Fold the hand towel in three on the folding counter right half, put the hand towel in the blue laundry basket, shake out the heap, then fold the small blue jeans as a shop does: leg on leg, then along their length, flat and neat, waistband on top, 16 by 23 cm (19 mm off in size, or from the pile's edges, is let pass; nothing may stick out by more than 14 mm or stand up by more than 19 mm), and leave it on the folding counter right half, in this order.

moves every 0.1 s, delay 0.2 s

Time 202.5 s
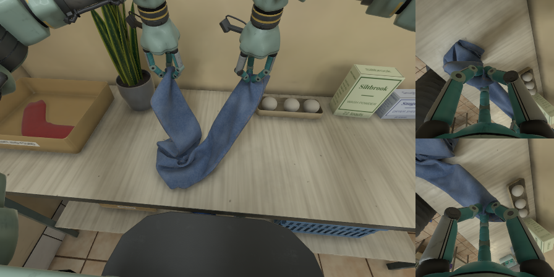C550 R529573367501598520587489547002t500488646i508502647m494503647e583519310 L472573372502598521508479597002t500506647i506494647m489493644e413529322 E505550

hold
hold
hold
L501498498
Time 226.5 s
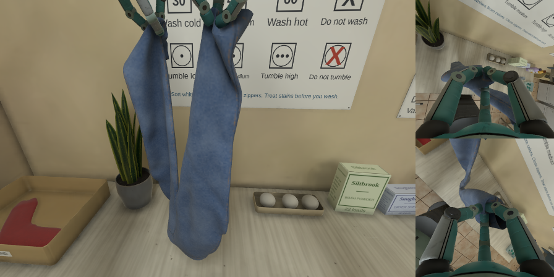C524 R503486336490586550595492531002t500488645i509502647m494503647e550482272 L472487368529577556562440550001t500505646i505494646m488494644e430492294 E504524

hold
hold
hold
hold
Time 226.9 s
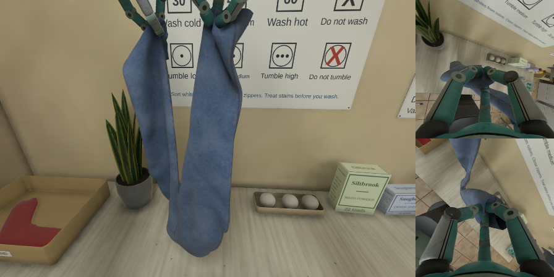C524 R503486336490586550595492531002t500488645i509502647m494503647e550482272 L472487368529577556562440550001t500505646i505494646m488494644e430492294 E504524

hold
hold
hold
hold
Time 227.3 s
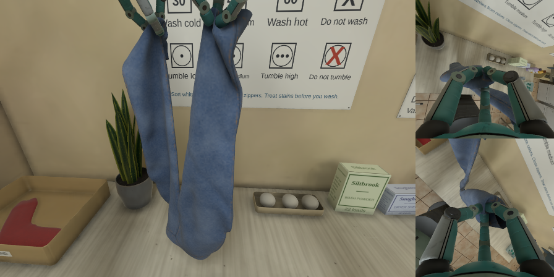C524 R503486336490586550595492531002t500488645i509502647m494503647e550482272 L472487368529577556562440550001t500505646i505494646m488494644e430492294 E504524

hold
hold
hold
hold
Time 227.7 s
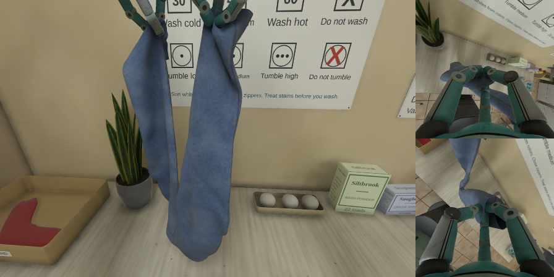C524 R503486336490586550595492531002t500488645i509502647m494503647e550482272 L473487368529577556562440550001t500505646i505494646m488494644e430492294 E504524

hold
hold
hold
hold
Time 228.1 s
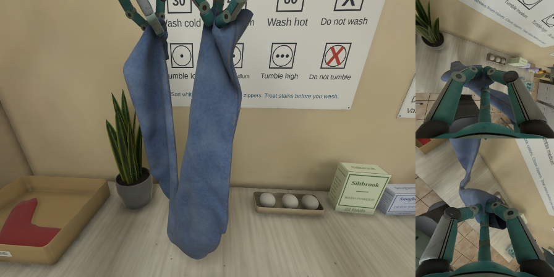C524 R503486336490586550595492531002t500488645i509502647m494503647e550482272 L473487368529577556562440550001t500505646i505494646m488494644e430492294 E504524

hold
hold
hold
hold
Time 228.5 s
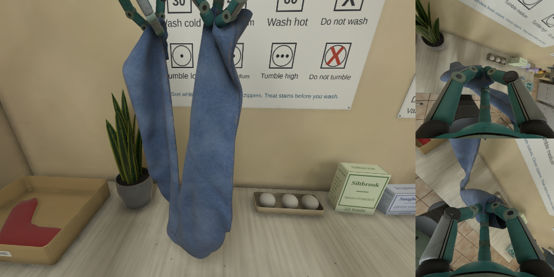C524 R503486336490586550595492531002t500488645i509502647m494503647e550482272 L473487368529577556562440550001t500505646i505494646m488494644e430492294 E504524

hold
hold
hold
hold
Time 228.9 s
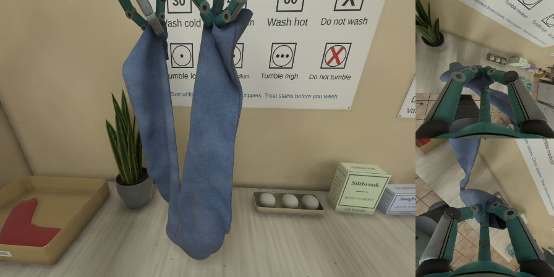C524 R503486336490586550595492531002t500488645i509502647m494503647e550482272 L472487368529577556562440550001t500505646i505494646m488494644e430492294 E504524

hold
hold
hold
E500502
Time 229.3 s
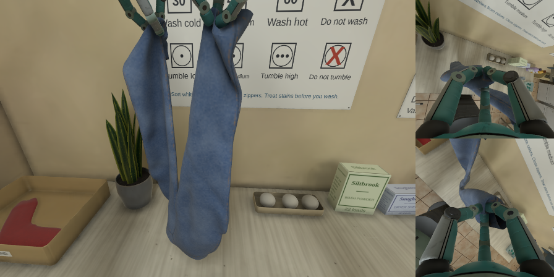C524 R503486336490586550595492531002t500488645i509502647m494503647e550482272 L472487368529577556562440550001t500505646i505494646m488494644e430492294 E504524

E497516
E491541
E486564
E484571
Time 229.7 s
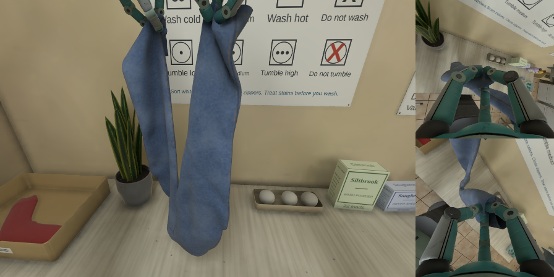C526 R502486336490586550594492532002t500488645i509502647m494503647e549481272 L472486368529577556562440551001t500505646i505494646m488494644e430492294 E504526

E488554
hold
hold
hold
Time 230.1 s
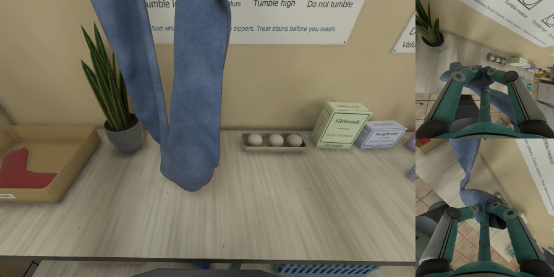C541 R496480338487586550592492538002t500488645i509502647m494503647e547475277 L463480367525577558559440554001t500505646i505494646m488494644e426486291 E500540

hold
hold
hold
hold
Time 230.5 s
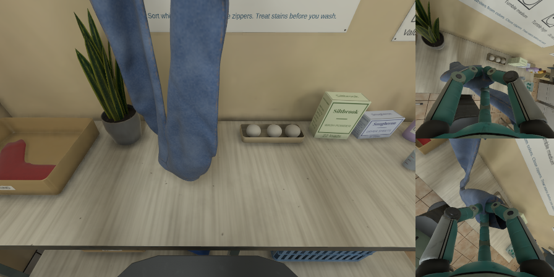C542 R495480338487586550592492538002t500488645i509502647m494503647e546475278 L463480367525577558558440555001t500505646i505494646m488494644e426486291 E500542

hold
hold
hold
hold
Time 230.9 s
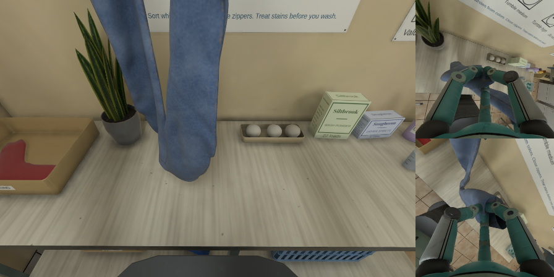C542 R495480338487586550592492538002t500488645i509502647m494503647e546475278 L463480367525577558558440555001t500505646i505494646m488494644e426486291 E500542

hold
hold
hold
hold
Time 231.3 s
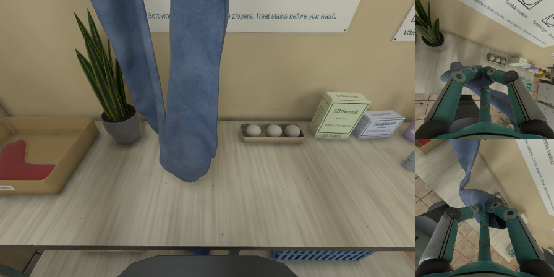C542 R495480338487586550592492538002t500488645i509502647m494503647e546475278 L463480367525577558558440555001t500505646i505494646m488494644e426486291 E500542

hold
hold
hold
hold
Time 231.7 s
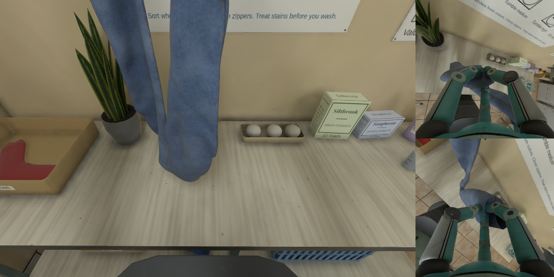C542 R495480338487586550592492538002t500488645i509502647m494503647e546475278 L463480367525577558558440555001t500505646i505494646m488494644e426486291 E500542

hold
R497499495499501502500 L502499498502504501500
R492499493498502503500 L504499499503508502500
R487499491498503504500 L504499499504512503500
R485499491498503505500 L504499500505513504500
R485499490498503505500 L504499500505513504500
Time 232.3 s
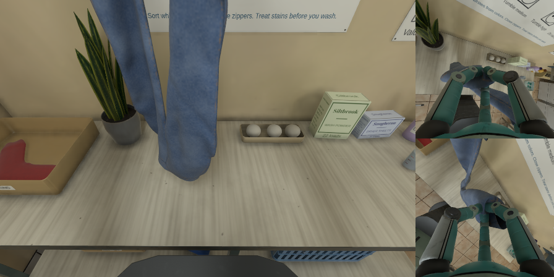C542 R494480338486586549592494538002t500488645i509502647m494503647e546475278 L463480368526577558561440552001t500505646i505494646m488494644e425486291 E500542

R486499490497503505500 L505499500505513504500
R486499490497503505500 L506499500505513504500
R486499490497503505500 L506499499505513504500
R486499490498503505500 L505499499505513503500
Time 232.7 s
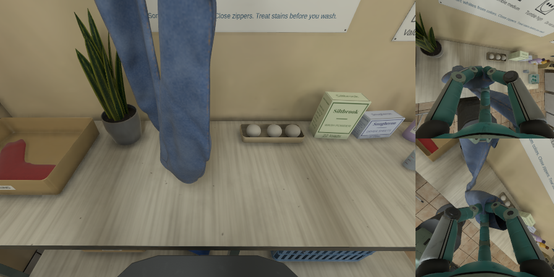C542 R489480335483587547594499534002t500488645i509502647m494503647e543475277 L464480368531575558570440540001t500505646i505494646m488495644e423487292 E500542

R485499490498503505500 L505499499505513503500
R485499490498503505500 L505499500505513503500
R485499490498503505500 L505499500505513504500
R486499491497503505500 L505499500505513504500
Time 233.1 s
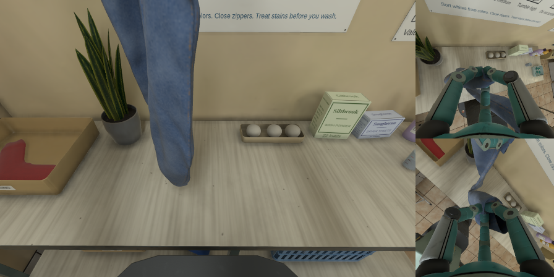C542 R484480333481587545595505531002t500488645i509502647m494503647e540475277 L466480369537573557576441526001t500505646i505494646m488495644e422489293 E500542

R487499491497503505500 L506499500505513504500
R486500490497502505500 L506499500505513504500
R486499490498502505500 L506499499505513503500
R486499490498503505500 L506499499505513503500
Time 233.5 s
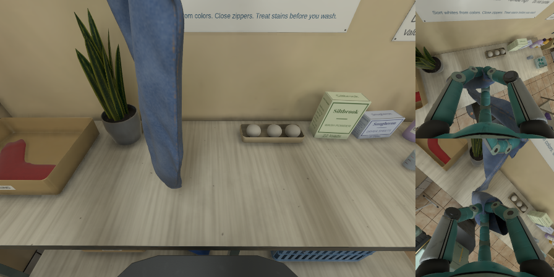C542 R479480330478587543596511528002t500488645i509501647m494503647e536476276 L467480369542572556582443512001t500505646i504494646m488495644e422490294 E500542

R486499490498503505500 L505499499505513503500
R486499490498503505500 L505499500505513504500
R487499490498503504500 L505499500505512504500
R491499493498502503500 L505499499504509503500
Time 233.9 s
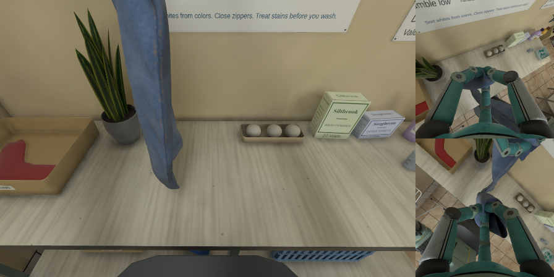C542 R473480328474587542596517524002t500488645i509501647m494503647e533476276 L468480370547570553584446497001t500505646i504493646m488495644e422490295 E500542

R496499495
L502499498
L502500498
R505502498 L504502498499500500500
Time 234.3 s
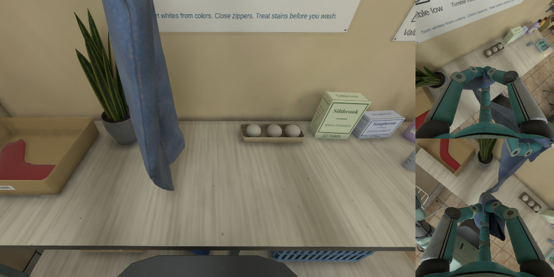C542 R469480326472587541595520522002t500488645i509501647m494503647e531477275 L470480370551570551585449485001t500505646i504493646m488495644e423491296 E500542

R508506498499501500500 L508506498498500501500
R511509498 L510508498497501501500
R512510498 L512510498497501502500
R513510498499500500500 L512510498497501501500
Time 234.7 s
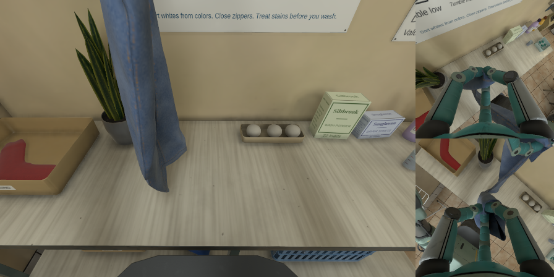C542 R470481326472587540596521521002t500488645i509501647m494503647e533476276 L470481370551570550585449485001t500505646i504493646m488495644e423491296 E500542

R512510498499500499500 L512510498497501502500
R511510497 L511510498497500501500
R511510497499501499500 L511510498497500501500
R511510497498501499500 L511510498497500501500
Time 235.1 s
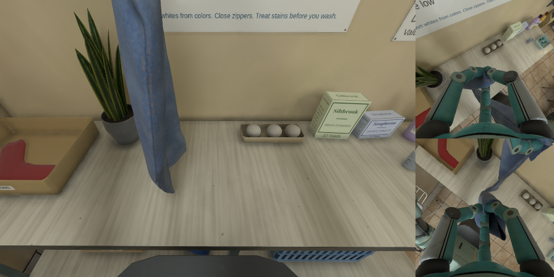C542 R473485325473588539596520520002t500488645i509501647m494503647e539477279 L473485370550572547585450486001t500505646i504493646m487495644e424492297 E500542

R512510498 L512510498497501502500
R514511498498501499500 L515511498497501502500
R518512498 L517512499497501502500
R520513498499501499500 L520513499497500502500
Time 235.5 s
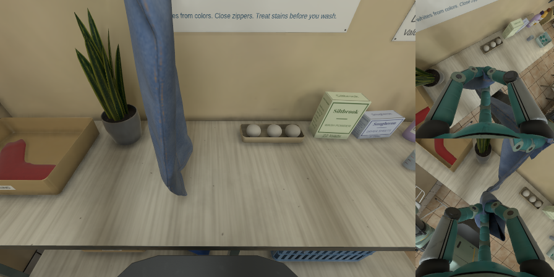C542 R476488325474589538596519519002t500488645i509501647m494503647e544477281 L477488370549575544586451487001t500505646i504493646m487495644e425493299 E500542

R521514498499501499500 L521514498497500502500
R521514498499501499500 L521514498497500502500
R520514498499501499500 L520514498497501502500
R520514498498501498500 L520514498497501502500
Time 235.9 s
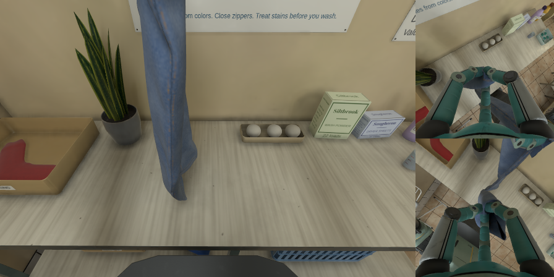C542 R482493325476590537597519518002t500488645i509501647m494503647e552478284 L482493370548577542587452489001t500505646i504493646m487495644e428494300 E500542

R520514498498501498500 L520514498498501503500
R520514498498502498500 L520514498498500503500
R520514498 L520514498498500502500
R520514498499502499500 L521514498497500502500
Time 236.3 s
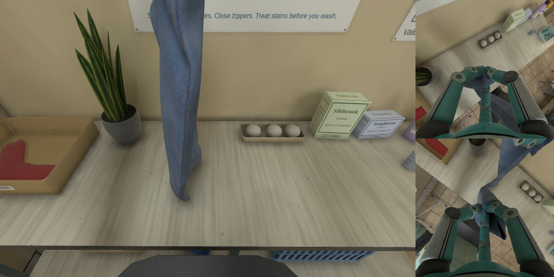C542 R488498325478591536597517517002t500488645i509501647m494503647e559480286 L488498370546580539588454490001t500505646i504493646m487495644e431496302 E500542

R520514498499501499500 L520514498497500502500
R520514498499501498500 L520514498497500502500
R520514498499501498500e518511509 L519515498497500502500
R519514498498501498500e517511508 L520515498497501502500
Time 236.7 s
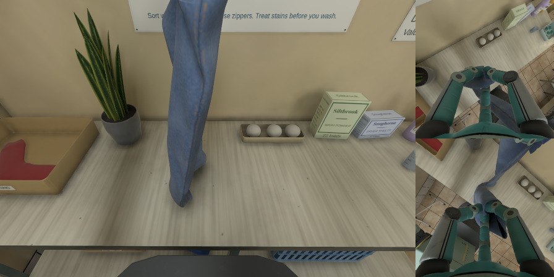C542 R494503325479591535598516515002t500489645i509501647m494503647e566482288 L494503370544582536589456491001t500505646i504493646m487495644e435497304 E500542

R519514498 L519514498497501502500
R519514498498502499500 L520514498497501502500
R519514498 L519514498497500502500
R519514498499502498500 L520514498497500503500
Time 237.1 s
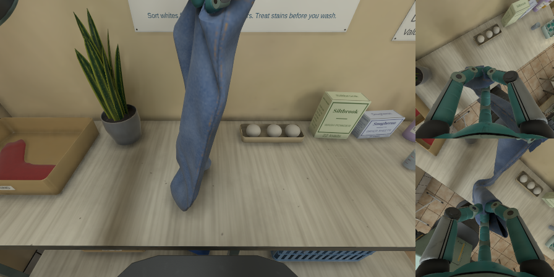C542 R500507325482592534598515513002t500489645i509501647m494503647e572485290 L500508370543584533590457492001t500505646i504493646m487495644e439498306 E500542

R519514498 L519514498
R519514498499501498500 L519514498498500502500
R518514498498501499500 L518514498498500502500
R513510499499501499500 L513510498
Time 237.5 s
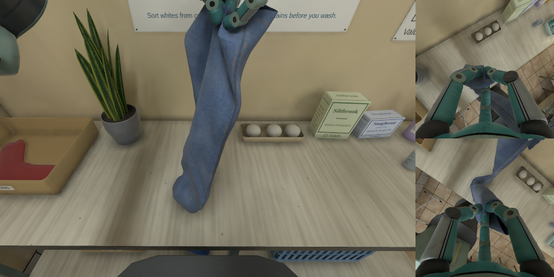C542 R506512325483593533598513511002t500489645i509501647m494503647e577487290 L507512370541586530591460493001t500505646i504493646m487495644e445500307 E500542

hold
hold
hold
hold
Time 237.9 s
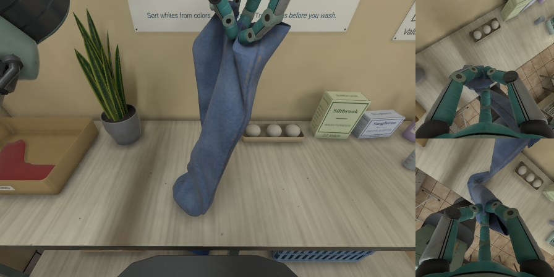C542 R511516325485593532599513510002t500489645i509501647m494503647e582490291 L511516370539587529592461494001t500505646i504493646m487495644e448501308 E500542

hold
hold
R498498499 L498499499
L497499499
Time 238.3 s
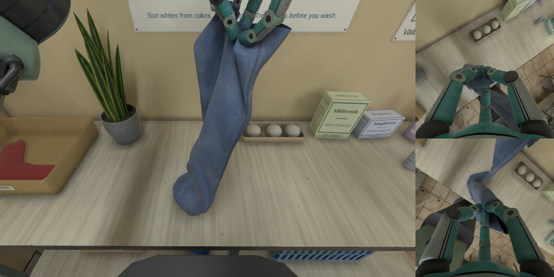C542 R511516325485593532599512510002t500489645i509501647m494503647e582490291 L512516370539587529592461494001t500505646i504493646m487495644e449501308 E500542

hold
hold
hold
R499499498
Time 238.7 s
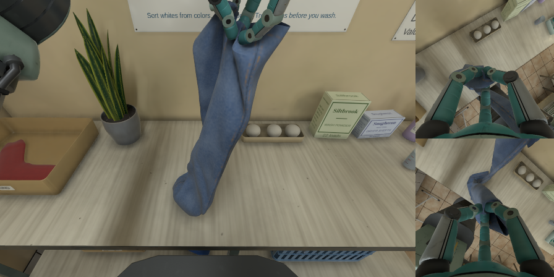C542 R511516325485593532599512510002t500489645i509501647m494503647e582490291 L511517371539587529592461494001t500505646i504493646m487495644e448501308 E500542

hold
hold
hold
hold
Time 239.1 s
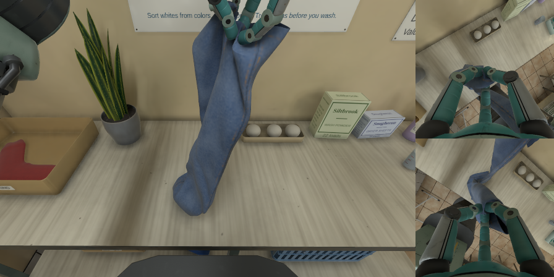C542 R511516325485593532599512510002t500489645i509501647m494503647e582490291 L511517371539587529592461494001t500505646i504493646m487495644e448501308 E500542

hold
hold
hold
hold
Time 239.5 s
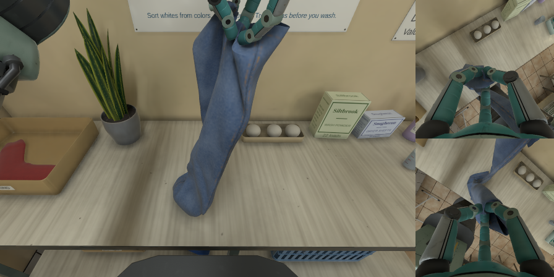C542 R511516325485593532599512510002t500489645i509501647m494503647e582490291 L511517371539587529592461494001t500505646i504493646m487495644e448501308 E500542

hold
hold
hold
hold
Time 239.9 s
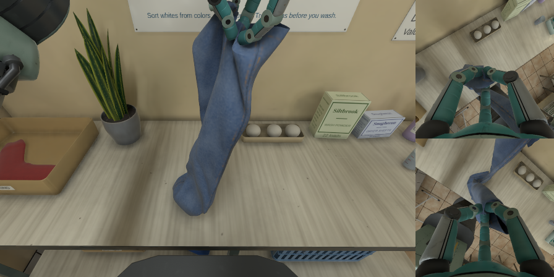C542 R511516325485593532599512510002t500489645i509501647m494503647e582490291 L511516371539587529592461494001t500505646i504493646m487495644e448501308 E500542

hold
hold
hold
hold
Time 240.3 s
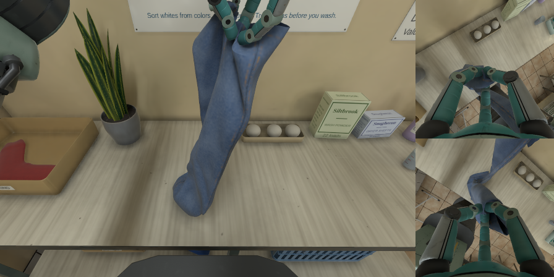C542 R511516325485593532599512510002t500489645i509501647m494503647e582490291 L511516371539587529592461494001t500505646i504493646m487495644e448501308 E500542

hold
hold
hold
hold
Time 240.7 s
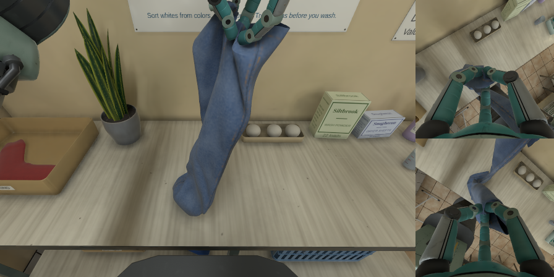C542 R511516325485593532599512510002t500489645i509501647m494503647e582490291 L511517371539587529592461494001t500505646i504493646m487495644e448501308 E500542

hold
R508498498500500499500 L507499497500500499500
R516498498 L516499497501500497500
R523498498 L523499497502501496500
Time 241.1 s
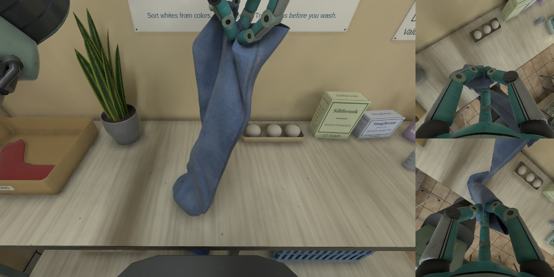C542 R511516325485593532599512510002t500489645i509501647m494503647e582490291 L511517371539587529592461494001t500505646i504493646m487495644e448501308 E500542

R527499498500500499500 L527499497503500496500
R528499498 L527499497503500496500
R527499499500501498500 L527499497503500495500
R526498499 L526499498504500495500
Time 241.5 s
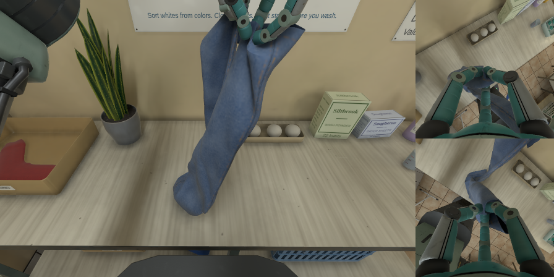C542 R517516325486594532599511510002t500489645i509501647m494503647e586490289 L517516371542586530590458493001t500505646i504493646m487495644e451502308 E500542

R525498499500500498500 L525499498504500495500
R525498498500500498500 L525499498503500495500
R526499498 L525500497503501495500e516510505
R527499498 L526499497503501495500
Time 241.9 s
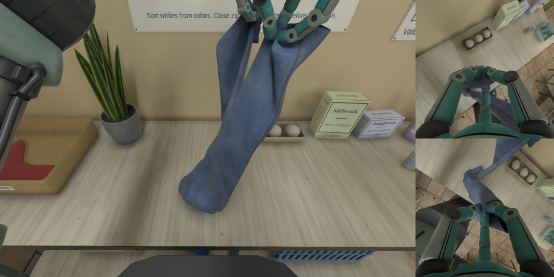C542 R526516325487594532599510510002t500489645i509501647m494503647e593491286 L526516371546582533588454492001t500505646i504493646m487495644e454504309 E500542

R525499498500500498500 L524499497503500495500
R517498498 L517499498
R509498498 L508499498
L501499498501500499500
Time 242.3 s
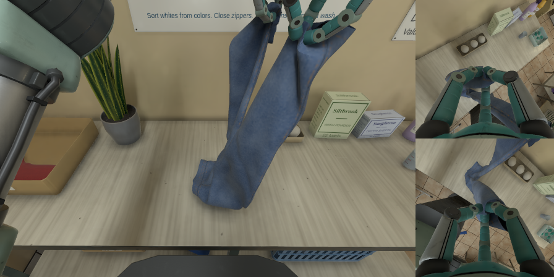C542 R534516325489594532599509510002t500489645i509501647m494503647e599493282 L535517370550579535586450490001t500505646i504493646m487495644e459506310 E500542

hold
hold
hold
R499499498
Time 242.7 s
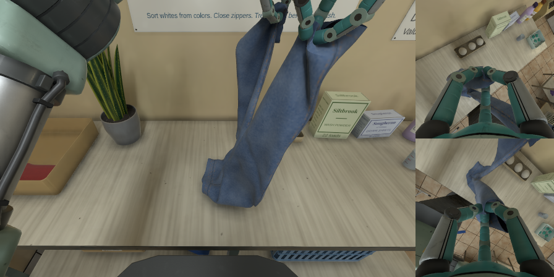C542 R537516325490594532599507510002t500489645i509501647m494503647e600493281 L537517371552578536585448489001t500505646i504493646m487495644e460507310 E500542

hold
hold
L498498498
hold
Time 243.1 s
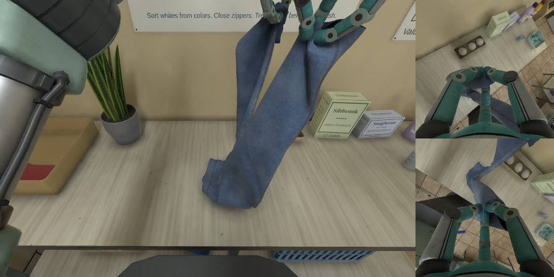C542 R537516324490594532599507510002t500489645i509501647m494503647e600493281 L537517370552578536585448489001t500505646i504493646m487495644e460507310 E500542

hold
hold
hold
hold
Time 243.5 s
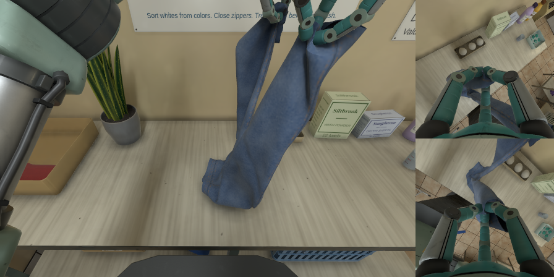C542 R537517324490594532599507510002t500489645i509501647m494503647e600493281 L537517371552577536585448489001t500505646i504493646m487495644e460507310 E500542

hold
hold
hold
hold
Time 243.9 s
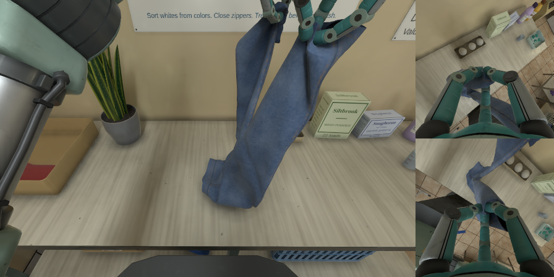C542 R537517324490594532599507510002t500489645i509501647m494503647e600493281 L537517371552578536585448489001t500505646i504493646m487495644e460506310 E500542

hold
hold
hold
hold
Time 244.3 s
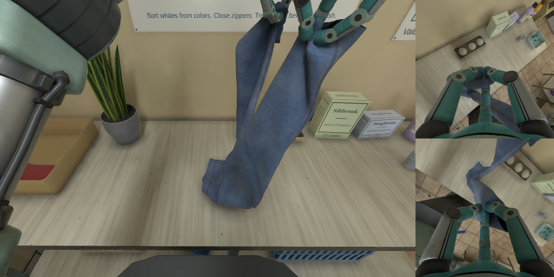C542 R537517324490594532599507510002t500489645i509501647m494503647e600493281 L537517371552578536585448489001t500505646i504493646m487495644e460506310 E500542

hold
hold
hold
hold
hold
